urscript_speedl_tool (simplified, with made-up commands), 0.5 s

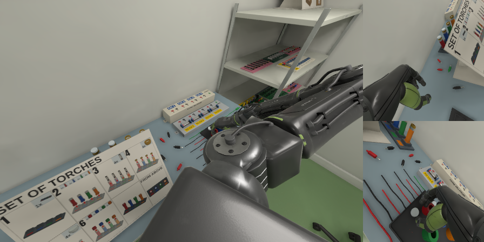R 207 565 468, -1 100 -2, -86 0 52, 32, tips 15 23 124, 24 71 125, 6 70 125, -9 40 66, -21 39 59. L -559 390 26, 0 100 0, -2 0 -100, 13, tips 15 -27 124, 15 -66 125, 7 -44 74, -10 -40 66, -21 -39 60. Base. Head -59 44. Camera 622, 0 70 72, 100 0 0

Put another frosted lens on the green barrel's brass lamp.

right: speedl(in_tool([0.001, 0.005, 0.032, 0.00, 0.00, 0.00]), a=5)
right: rq_move(168)
right: set_thumb([0.000, 0.000, 0.000])
right: set_index([0.000, 0.000, 0.000])
right: set_middle([0.000, 0.000, 0.000])
right: set_ring([0.000, 0.000, 0.000])
right: set_little([0.000, 0.000, 0.000])
left: speedl(in_tool([0.000, 0.001, 0.000, 0.00, 0.00, 0.00]), a=5)
left: rq_move(222)
left: set_thumb([0.000, 0.000, 0.000])
left: set_index([0.000, 0.000, 0.000])
left: set_middle([0.000, 0.000, 0.000])
left: set_ring([0.000, 0.000, 0.000])
left: set_little([0.000, 0.000, 0.000])
set_base([0.000, 0.000, 0.000])
set_head([0.00, 0.00])
